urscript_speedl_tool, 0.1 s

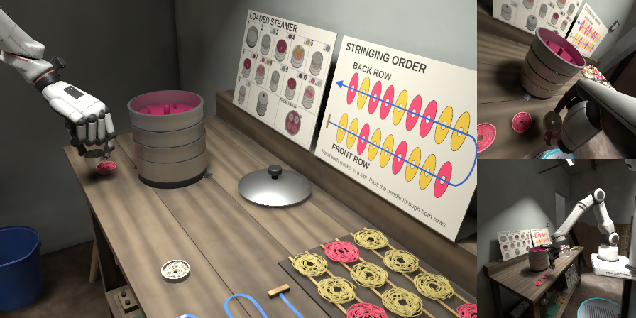R -387 519 1081, 1 100 0, 96 -1 -27, 30, tips 22 31 177, 21 101 178, 9 63 90, -14 59 80, -31 59 73. Base. Camera 613, -1 45 89, 100 1 0

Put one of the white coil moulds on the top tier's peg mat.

speedl(in_tool([0.002, 0.008, -0.236, 0.00, 0.00, 0.00]), a=5)
rq_move(228)
set_thumb([0.000, 0.000, 0.000])
set_index([0.000, 0.000, 0.000])
set_middle([0.000, 0.010, -0.006])
set_ring([0.001, 0.014, -0.006])
set_little([0.000, 0.000, 0.000])
set_base([0.000, 0.000, 0.00])
